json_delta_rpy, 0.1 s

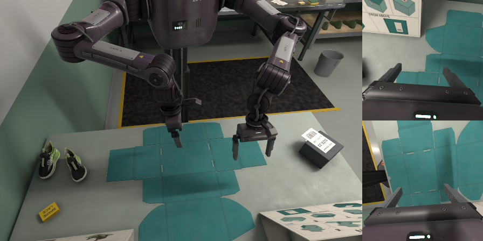R 486 -143 201, 2 16 -99, 97 -24 -2, 110. L 646 82 183, 34 -6 -94, -17 -99 0, 110. Base. Camera 974 -271 839, -63 18 -75, 28 96 -1

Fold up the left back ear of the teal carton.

{"right": {"position": {"x": -1.0, "y": -2.8, "z": -5.8}, "rotation": {"roll": -0.1, "pitch": -0.2, "yaw": 1.1}}}
